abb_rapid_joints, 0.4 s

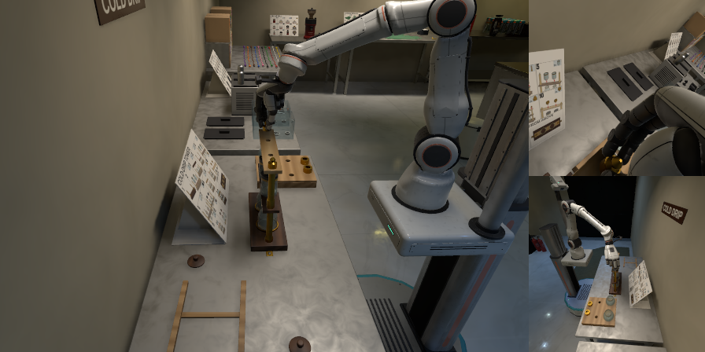R joints 26 4 113 -51 47 56, 531 -314 356, 0 1 -100, 36 -93 0, 16, tips 22 49 175, 34 86 178, 9 88 177, -15 61 79, -31 59 72. Torso joints 553. Base. Camera 622 829 840, -7 -85 -53, -100 6 3
MoveAbsJ [26.4,4.3,113.2,-50.7,46.7,55.5], vmax, fine, tool0;
g_MoveTo 16.4;
Set_thumb [21.6,49.2,175.0];
Set_index [34.3,85.8,177.7];
Set_middle [8.8,88.0,177.2];
Set_ring [-14.7,61.0,79.3];
Set_little [-31.5,59.5,71.9];
Set_torso [552.6];
Set_base [0.0,0.0,0.0];

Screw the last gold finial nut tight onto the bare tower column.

MoveAbsJ [20.1,17.5,96.6,-64.0,85.5,81.5], vmax, fine, tool0;
g_MoveTo 1.4;
Set_thumb [24.8,78.8,163.2];
Set_index [31.3,71.0,172.5];
Set_middle [7.6,72.8,170.9];
Set_ring [-14.6,60.8,79.4];
Set_little [-30.8,59.4,71.9];
Set_base [-0.1,0.0,0.0];
